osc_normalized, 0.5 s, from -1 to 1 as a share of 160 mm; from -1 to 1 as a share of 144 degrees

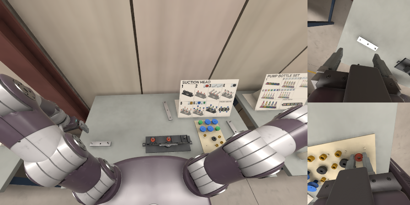R 159 -460 22, 0 0 -100, -100 1 0, 24. L 296 412 190, 0 -1 -100, 29 -96 1, 94. Base. Camera 17 -4 785, 63 -3 -78, -5 -100 0

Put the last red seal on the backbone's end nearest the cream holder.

[0.001, 0.005, 0.052, 0.000, 0.000, 0.000, 0.70, 0.000, 0.000, 0.000, 0.000, 0.000, 0.000, -1.00, 0.000, 0.000, 0.000]
